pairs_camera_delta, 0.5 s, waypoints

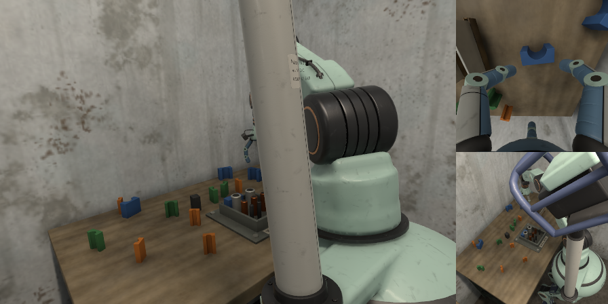R 140 34 1158, 6 97 23, -17 -22 96, 120, tips 0 -37 147, 49 28 146, -96 55 128. Base. Camera 397, -6 -97 -24

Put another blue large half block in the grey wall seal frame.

position x=-1 y=+32 z=+10 rotation rx=+0.0 ry=-0.5 rz=-0.1 grip=-3 thumb thumb_x=+0 thumb_y=+3 thumb_z=-2 index index_x=+0 index_y=+0 index_z=+0 middle middle_x=-2 middle_y=+1 middle_z=-2
